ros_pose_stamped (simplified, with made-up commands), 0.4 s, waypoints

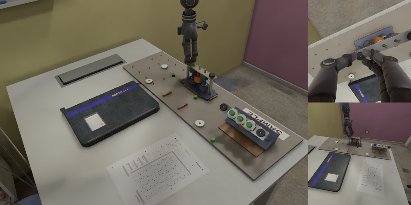R 732 -688 147, -3 -1 -100, -91 -40 3, 13, tips 0 -19 177, 15 17 178, -15 17 178. Base. Camera -230 -836 705, 72 25 -65, 27 -96 -7
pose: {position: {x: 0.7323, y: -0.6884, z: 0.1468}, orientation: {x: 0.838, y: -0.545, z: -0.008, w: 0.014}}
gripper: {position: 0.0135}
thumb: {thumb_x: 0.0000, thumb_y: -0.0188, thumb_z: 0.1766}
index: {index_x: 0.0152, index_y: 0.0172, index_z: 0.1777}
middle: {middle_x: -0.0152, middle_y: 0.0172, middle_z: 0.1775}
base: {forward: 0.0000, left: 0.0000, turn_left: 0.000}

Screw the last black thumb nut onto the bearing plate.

pose: {position: {x: 0.7310, y: -0.6908, z: 0.1468}, orientation: {x: 0.567, y: -0.823, z: -0.009, w: 0.010}}
gripper: {position: 0.0002}
thumb: {thumb_x: 0.0000, thumb_y: -0.0095, thumb_z: 0.1732}
index: {index_x: 0.0152, index_y: 0.0109, index_z: 0.1755}
middle: {middle_x: -0.0152, middle_y: 0.0111, middle_z: 0.1755}
